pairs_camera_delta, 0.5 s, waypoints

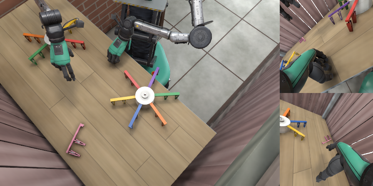R -299 -116 924, 2 34 94, 10 94 -34, 96, tips 15 -12 123, 24 105 124, 6 105 126, -10 40 66, -22 39 59. L -128 -203 1150, 1 36 93, 71 -66 25, 47, tips 15 -16 125, 21 -78 126, 4 -78 126, -12 -74 117, -24 -63 102. Base. Camera 1023, 0 -35 -94

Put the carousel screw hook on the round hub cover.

R: thumb thumb_x=+0 thumb_y=+0 thumb_z=+0 index index_x=+0 index_y=+0 index_z=+0 middle middle_x=+0 middle_y=+2 middle_z=+0 ring ring_x=+0 ring_y=+1 ring_z=+0 little little_x=+0 little_y=+0 little_z=+0 | L: grip=-28 thumb thumb_x=+1 thumb_y=-14 thumb_z=+0 index index_x=+0 index_y=+14 index_z=+0 middle middle_x=+0 middle_y=+14 middle_z=+0 ring ring_x=+0 ring_y=-6 ring_z=+4 little little_x=-1 little_y=-6 little_z=+4 | base forward=+0 left=+0 turn_left=+0.0
